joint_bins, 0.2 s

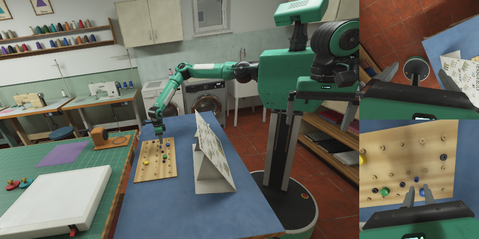R joints 33 94 -64 88 -85 60 -133, 392 -708 886, 0 0 -100, -80 -60 0, 25. L joints 112 21 -93 83 -70 97 -117, 610 50 1253, 0 0 -100, 0 -100 0, 110. Torso joints 710. Base. Camera 1142 -34 1511, -75 -50 -44, -50 86 -12

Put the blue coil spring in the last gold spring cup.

128 120 130 117 126 130 127 57 128 128 128 128 128 128 128 255 128 128 128 128
